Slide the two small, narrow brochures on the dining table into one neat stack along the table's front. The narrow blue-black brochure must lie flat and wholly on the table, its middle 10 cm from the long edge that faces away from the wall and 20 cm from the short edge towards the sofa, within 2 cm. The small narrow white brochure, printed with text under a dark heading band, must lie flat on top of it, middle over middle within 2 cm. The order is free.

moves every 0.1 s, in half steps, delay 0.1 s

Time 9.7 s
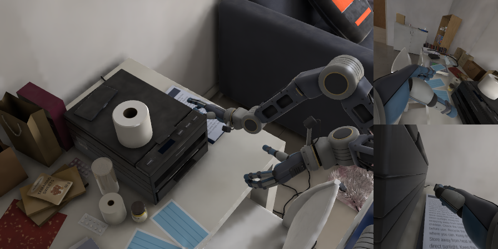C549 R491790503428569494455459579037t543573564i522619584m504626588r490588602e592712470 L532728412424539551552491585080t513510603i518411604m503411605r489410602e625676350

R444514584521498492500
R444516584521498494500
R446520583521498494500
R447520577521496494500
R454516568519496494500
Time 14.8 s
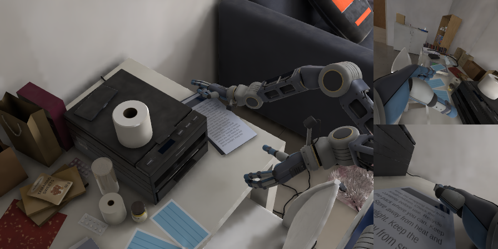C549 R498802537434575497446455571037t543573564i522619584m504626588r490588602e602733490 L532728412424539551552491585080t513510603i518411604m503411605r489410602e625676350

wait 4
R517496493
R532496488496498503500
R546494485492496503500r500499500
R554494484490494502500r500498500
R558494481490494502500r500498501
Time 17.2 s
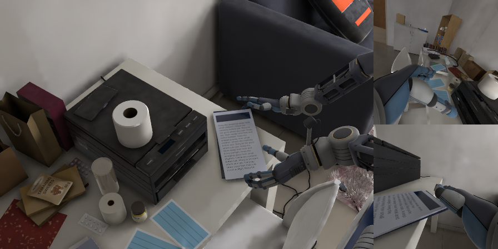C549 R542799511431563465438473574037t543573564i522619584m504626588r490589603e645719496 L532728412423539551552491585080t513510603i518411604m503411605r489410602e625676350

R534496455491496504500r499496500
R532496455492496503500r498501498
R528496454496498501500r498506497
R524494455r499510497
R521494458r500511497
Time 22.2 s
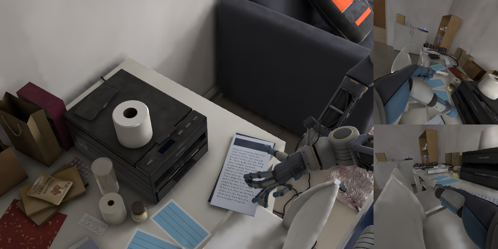C549 R556790416496559419400491498037t543573564i522619584m504626588r490587603e632711489 L532728412424539551552491585080t513510603i518411604m503411605r489410602e625676350

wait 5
R498506498
R493514497500502500500
R491518496500504500500
R491516496500504500500
R493516495
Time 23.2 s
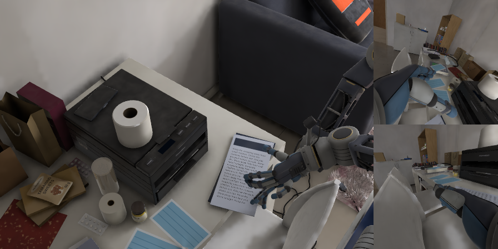C549 R554792416495559419400491500037t543573564i522619584m504626588r490588603e629713490 L532728412424539551552491585080t513510603i518411604m503411605r489410602e625676350

R491514498500502500500
R486508501
R481502506
R477498506
R475498507500502500500
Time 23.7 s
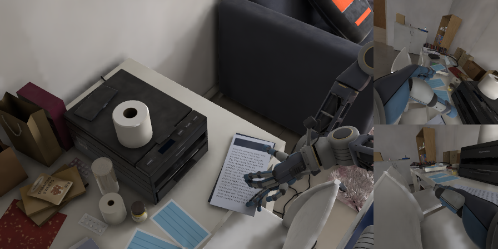C549 R551796416494559419400492501037t543573564i522619584m504626588r490587603e625716491 L532728412424539551552491585080t513510603i518411604m503411605r489410602e625676350

R470498502500508500500
R461498499500516500500r499501499
R451496497500524500500r498502499
R443496498502528502500r498503498
R445496500502526502500r498503498
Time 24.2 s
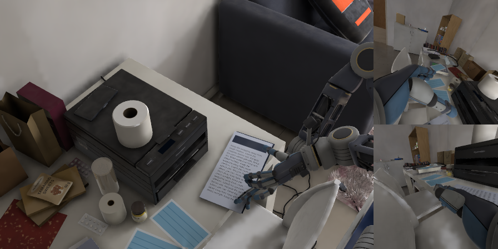C549 R541795417486558420401492512037t543573564i522619584m504626588r489587602e617714487 L532728412423539551552491585080t513510603i518411604m503411605r489410602e625676350

R451498501500522500500r500502499
R455498500500522500500r501501501
R458500502500522500500r501500502
R464502503500518500500r498502501
R476500500500512500500r497502501
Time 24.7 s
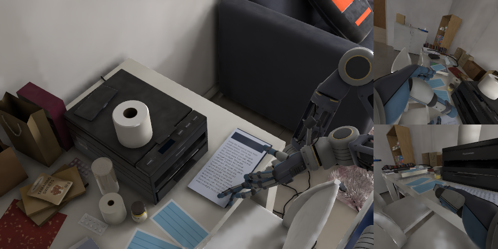C549 R527795418468558425406491533037t543573564i522619584m504626588r491588602e605708476 L532728412423539551552491585080t513510603i518411604m503411605r489410602e625676350

R489494498r495502500
R500488498r493504498
R506476497r493504497
R509466494r497505496
R509466492r503500499
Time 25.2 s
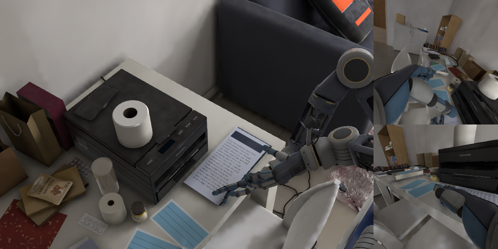C549 R523793418464558427408491538037t543573564i522619584m504626588r485590602e603705472 L532728412423539551552491585080t513510603i518411604m503411605r489410602e625676350

R507474495r505497501
R504484497
hold
Rr501499501
hold
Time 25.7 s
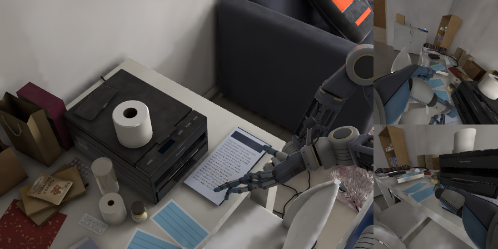C549 R525787417465558427408491538037t543573564i522619584m504626588r489589602e607701470 L532728412424539551552491585080t513510603i518411604m503411605r489410602e625676350

R502496500t506493507i498485512m500480513r501490501
R507486505t508470527i496468521m500466517r501500500
R517474513t490439540i496473518m500472513r500504500
R524460522t468427531m500484505r500507500
R532448529t462448515m500492501
R539442537t473468500
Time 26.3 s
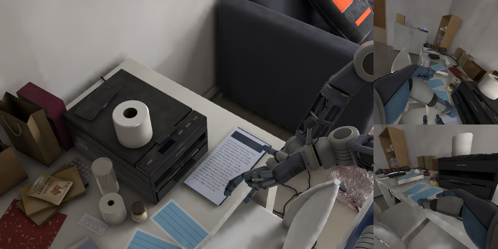C549 R527782420465558427408491538059t541521604i518591604m504595605r490590602e614697470 L532728412424539551552491585080t513510603i518411604m503411605r489410602e625676350

R543442543t490486497
R548444548t496492498
R550448550t498497499
R548454548e608530545
R541460543
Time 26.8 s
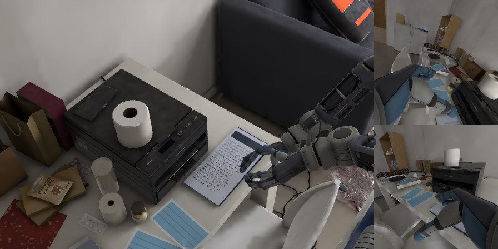C549 R539768432465559427408491538081t514490603i518589604m504590605r490590603e640694475 L532728412424539551552491585080t513510603i518411604m503411605r489410602e625676350

R531470533
R522478522
R512486510
R505494503
hold
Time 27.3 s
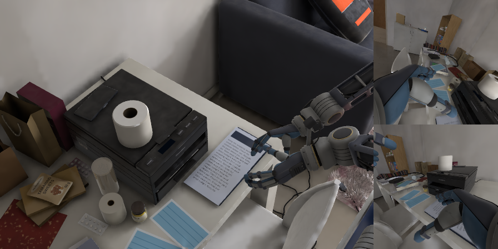C549 R546761440464558427408491538081t513489603i518589604m504590605r490590603e659706486 L532728412424539551552491585080t513510603i518411604m503411605r489410602e625676350

hold
hold
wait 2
R501500496
hold
hold
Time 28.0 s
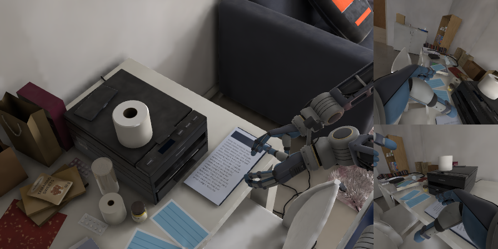C549 R546761439465558427408491538081t513489603i518589604m504590605r490590603e659707486 L532728412423539551552491585080t513510603i518411604m503411605r489410602e625676350

hold
hold
hold
hold
hold
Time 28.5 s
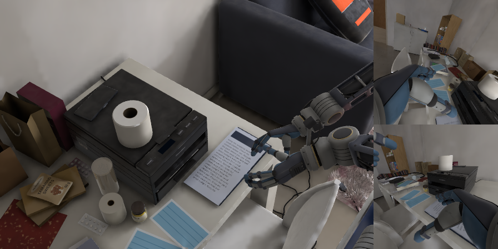C549 R546761439465558427408491538081t513489603i518589604m504590605r490590603e659706486 L532728412423539551552491585080t513510603i518411604m503411605r489410602e625676350

hold
hold
hold
hold
hold
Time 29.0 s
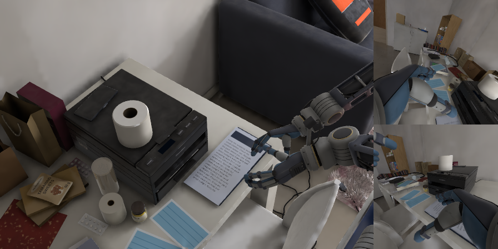C549 R546761439465558427408491538081t513489603i518589604m504590605r490590603e659706486 L532728412423539551552491585080t513510603i518411604m503411605r489410602e625676350

done
